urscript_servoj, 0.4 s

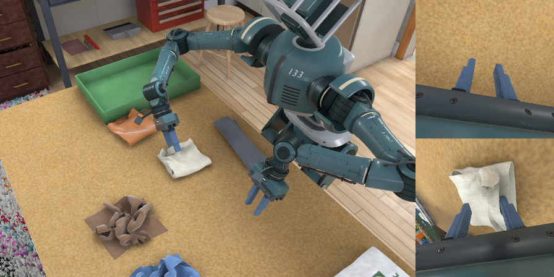R joints 76 47 -85 97 -70 58 40, 476 -96 42, -1 64 -77, 0 -77 -64, 48. L joints 111 74 -112 134 -109 72 64, 407 273 89, 42 -1 -91, -1 -100 1, 32. Torso joints 281. Base. Camera 871 787 999, -37 -62 -69, -86 51 1
servoj([1.3345, 0.8276, -1.4831, 1.6955, -1.2237, 1.0119, 0.6917]) # right
rq_move(143) # right
servoj([1.9362, 1.2872, -1.9591, 2.3430, -1.9035, 1.2594, 1.1085]) # left
rq_move(180) # left
set_torso([0.281])
set_base([0.000, 0.000, 0.0000])

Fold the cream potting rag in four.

servoj([1.4556, 0.7995, -1.5782, 1.7119, -1.2872, 1.0759, 0.7989]) # right
rq_move(114) # right
servoj([2.0051, 1.2802, -2.0212, 2.3430, -1.8867, 1.2479, 1.1109]) # left
set_torso([0.278])
set_base([0.000, 0.000, 0.0003])
